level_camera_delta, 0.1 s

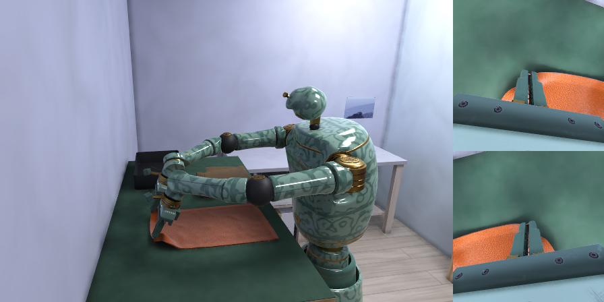R -291 628 1188, -42 90 -8, -22 -1 98, 4. L -242 629 1001, -42 90 -7, -21 -2 98, 4. Base. Camera 677, 0 30 95, 100 -1 0

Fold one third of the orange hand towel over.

R512478502500501502499 L512479503500499501499 B500500500
